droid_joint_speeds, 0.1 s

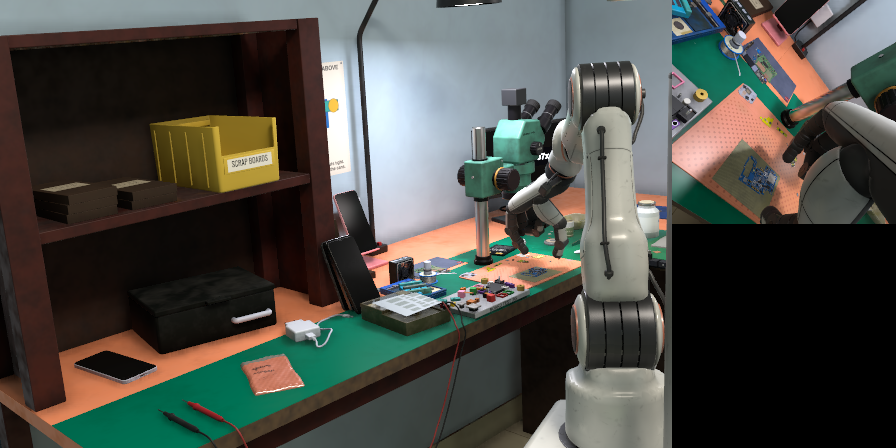R joints 69 14 100 20 44 -88, 350 -562 57, -11 -24 -97, 95 -30 -3, 42, tips 21 23 172, 21 111 174, 8 62 105, -14 57 94, -30 56 84. Torso joints 269. Camera -201 1183 560, 52 -83 -22, -86 -51 -8

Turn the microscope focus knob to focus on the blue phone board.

[-0.19, -0.59, 0.63, -0.37, -1.01, 0.37, 0.69, 0.000, 0.000, 0.000, 0.000, 0.000, 0.000, 0.000, 0.000, 0.000, 0.000, 0.000, 0.000, 0.000, 0.000, 0.000, 0.000]
